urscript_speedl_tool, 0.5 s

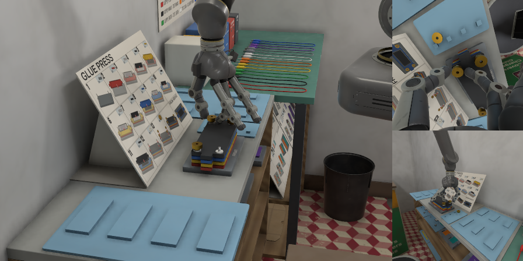R 37 537 1365, 0 100 0, 73 0 -69, 29, tips 0 -27 175, 30 124 157, 0 25 178, -30 123 159. Base. Camera 616, 0 39 92, 100 1 0

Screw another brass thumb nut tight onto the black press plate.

speedl(in_tool([0.003, 0.000, -0.001, 0.00, 0.00, -0.01]), a=5)
rq_move(218)
set_thumb([0.000, 0.007, 0.000])
set_index([0.000, 0.000, 0.000])
set_middle([0.000, -0.009, 0.000])
set_ring([0.000, -0.003, 0.003])
set_base([0.000, 0.000, 0.000])
